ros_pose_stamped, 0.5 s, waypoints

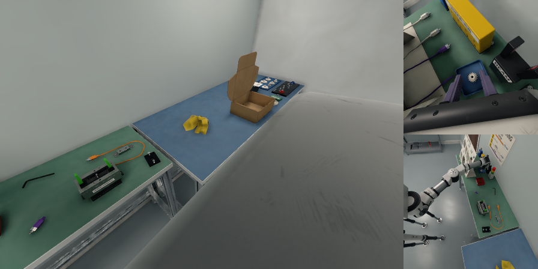R 932 430 68, 23 51 -83, 91 -42 0, 40. Base. Camera 225 -65 540, 50 -59 -64, -76 -65 0
pose: {position: {x: 0.9320, y: 0.4304, z: 0.0679}, orientation: {x: -0.805, y: -0.516, z: -0.247, w: 0.160}}
gripper: {position: 0.0397}
base: {forward: 0.0000, left: 0.0000, turn_left: 0.000}

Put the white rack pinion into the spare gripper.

pose: {position: {x: 0.9338, y: 0.4325, z: 0.0530}, orientation: {x: -0.804, y: -0.516, z: -0.246, w: 0.161}}
gripper: {position: 0.0277}
